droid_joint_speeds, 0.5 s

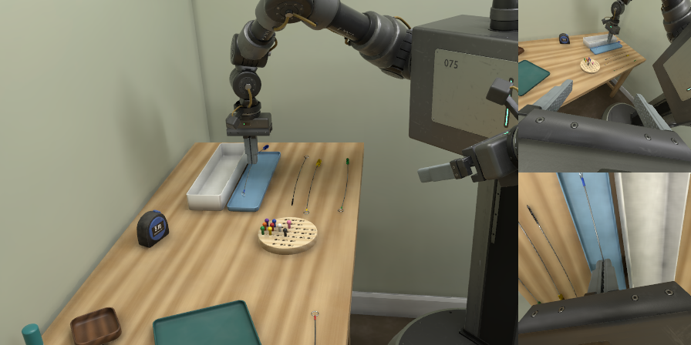R joints 123 -2 124 122 46 13 -69, 405 -459 70, 0 0 -100, 70 -72 0, 2. L joints 86 61 -58 113 -57 43 -101, 456 200 290, -6 -88 -47, -100 5 4, 110. Torso joints 624. Camera 1101 671 650, -48 -77 -42, -82 56 -8

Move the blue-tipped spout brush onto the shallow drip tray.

[-0.18, 0.06, 0.11, -0.03, -0.04, -0.20, 0.01, 0.95, 0.00, 0.00, 0.00, 0.00, 0.00, 0.00, 0.00, 0.00, -0.002]
